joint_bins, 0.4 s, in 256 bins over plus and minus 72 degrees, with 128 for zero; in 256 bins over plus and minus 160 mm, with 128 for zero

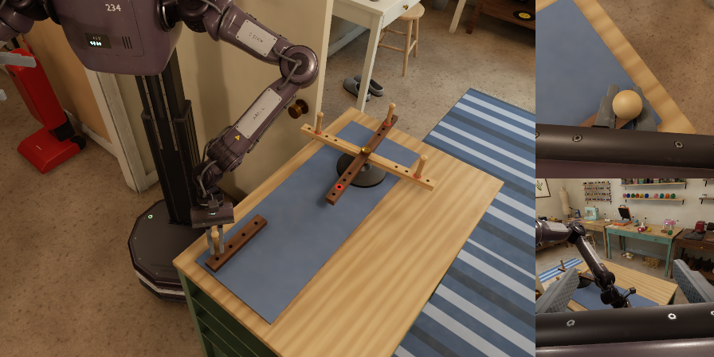R joints 44 44 -12 113 -65 36 -115, 444 -55 591, -3 100 -7, 100 4 5, 110. L joints 50 67 -95 108 -16 -49 -65, 476 314 93, 56 16 -81, 28 -96 0, 15. Torso joints 910. Base. Camera 1090 529 1087, -66 -8 -74, -12 99 0

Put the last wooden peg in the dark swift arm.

128 128 128 128 128 128 128 255 127 143 139 142 102 118 161 0 128 128 128 128
